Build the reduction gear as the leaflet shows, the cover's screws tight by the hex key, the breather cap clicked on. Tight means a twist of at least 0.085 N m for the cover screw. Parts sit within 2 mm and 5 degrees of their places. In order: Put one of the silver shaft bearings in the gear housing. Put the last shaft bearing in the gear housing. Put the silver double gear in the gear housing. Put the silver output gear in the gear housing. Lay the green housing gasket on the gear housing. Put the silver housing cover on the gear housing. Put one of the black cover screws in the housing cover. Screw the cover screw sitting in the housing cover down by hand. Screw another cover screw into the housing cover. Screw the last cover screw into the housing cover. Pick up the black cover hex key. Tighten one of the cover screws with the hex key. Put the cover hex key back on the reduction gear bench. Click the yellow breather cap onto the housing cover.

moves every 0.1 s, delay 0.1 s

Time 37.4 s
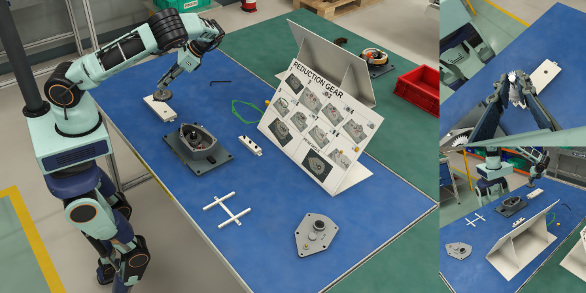C542 R444722585432572490485500599015e461633520

R516494474500470501500e503507514
R517494474500471501500e503507511
R517495474500471500500
R517495474500470500500
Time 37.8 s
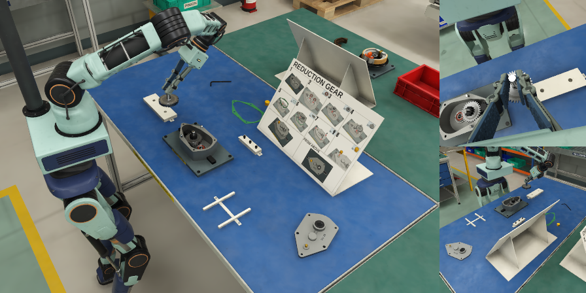C542 R452719572445573459441500580015e462635525

R516496474500470501500
R517496474500470501500e492487508
R517496475499471500500e486478510
R517497476499471500500e484476507
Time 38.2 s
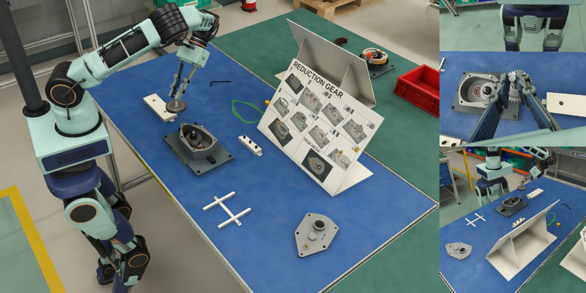C542 R459718562464572441414499552015e458629528

R517497476500471500500
R518497474500471500500
R517498475500471500500
R516499476499472501500
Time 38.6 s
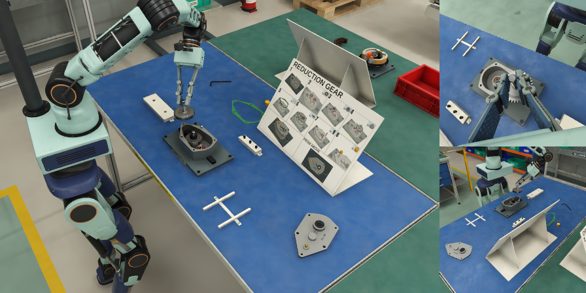C542 R466717551494573431400500510015e453620525

R517500476499472501500e490486480
R517501476500472500500e489486476
R516503476500472500500
R514508480499476501500
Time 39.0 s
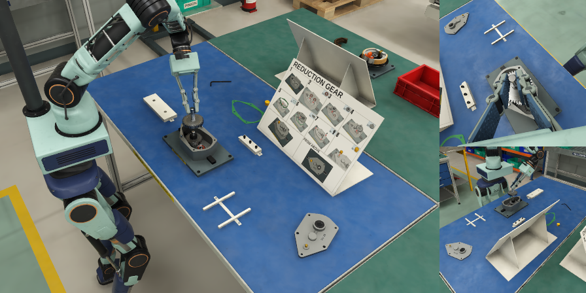C542 R475719539527572436408501461015e447613515

R511513485499481501500
R507517491500488500500
R503519495500494500500e510510497
R501516498500498501500
